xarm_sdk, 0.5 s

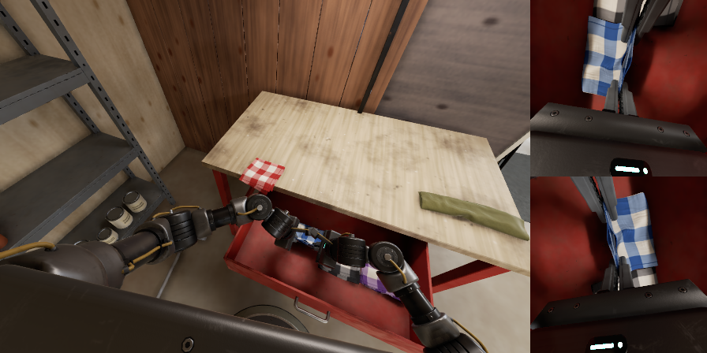R 431 -119 714, 34 31 -89, 94 -20 29, 5. L 449 -38 714, 22 -33 -92, -93 20 -29, 4. Base. Camera 126 14 1458, 63 12 -77, 18 -98 0
right.set_servo_cartesian([431.0, -119.4, 713.5, 161.8, -20.9, 84.5])
right.set_gripper_position(36)
left.set_servo_cartesian([449.1, -38.1, 713.8, -162.3, -15.0, -106.9])
left.set_gripper_position(34)
base.move(0.0, 0.0, 0.0)

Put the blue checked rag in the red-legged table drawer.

right.set_servo_cartesian([421.1, -117.0, 702.7, 165.1, -21.4, 83.8])
right.set_gripper_position(21)
left.set_servo_cartesian([438.5, -36.5, 703.3, -165.5, -15.3, -106.1])
left.set_gripper_position(19)
